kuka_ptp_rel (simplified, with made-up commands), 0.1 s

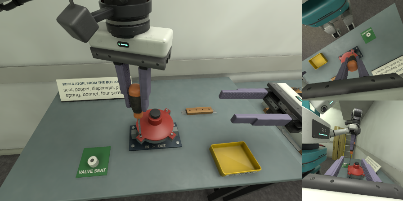R joints 5 66 -5 105 155 -74 96, 374 -201 240, 0 100 0, 100 0 0, 70. L joints 111 19 -81 102 -68 100 -112, 369 33 254, 0 0 -100, 31 95 0, 29. Torso joints 368. Base. Head 0 46. Camera 151 0 489, 70 0 -72, 0 -100 0

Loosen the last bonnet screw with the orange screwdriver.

R: PTP_REL {A1 -0.08, A2 0.03, A3 0.07, A4 0.03, A5 0.03, A6 0.00, A7 -0.03}
L: PTP_REL {A1 -0.39, A2 0.06, A3 -0.09, A4 0.35, A5 -0.38, A6 -0.24, A7 -1.07}
L: GRIP(0.1)
